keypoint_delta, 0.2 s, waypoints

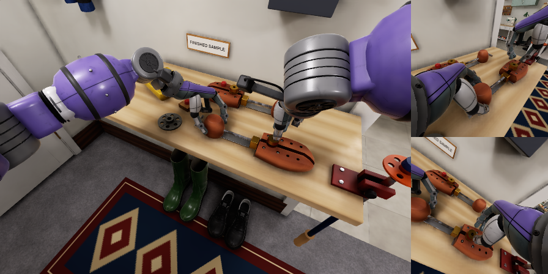R 167 318 297, 1 100 -1, 49 1 87, 18, tips 14 30 124, 24 64 126, 6 63 125, -10 41 64. L 22 373 371, 35 82 -45, -79 0 -62, 48, tips 16 -15 124, 24 -78 125, 7 -79 125, -11 -43 56. Base. Camera 403, 0 75 66, 100 0 0

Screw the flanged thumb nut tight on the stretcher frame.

R500500500498499496502500504t500500500i501500500m500499500r500500501 L500504500511499508487500489t499481497i499510498m500511498r500500500 B500500500
